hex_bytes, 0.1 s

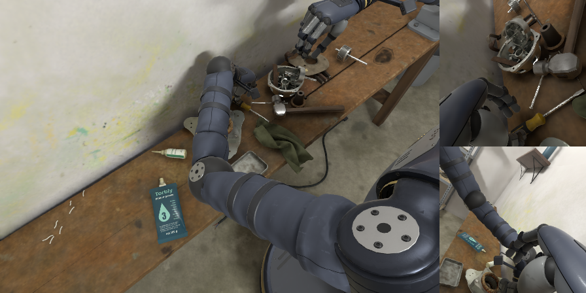R 198 486 560, -43 86 -28, -76 -51 -41, 32, tips 15 24 124, 24 71 125, 6 70 125, -10 41 66, -21 39 59. L 52 733 646, -6 100 7, -65 2 -76, 26, tips 15 -27 124, 23 -68 125, 6 -68 125, -10 -40 66, -21 -39 59. Base. Camera 783, -3 85 53, 100 3 0

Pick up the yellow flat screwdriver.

800800800800800800AA9800800800800800800800800800800800800800800800807801853800800800BA6800800800800800800800800800800800800800800800800800800
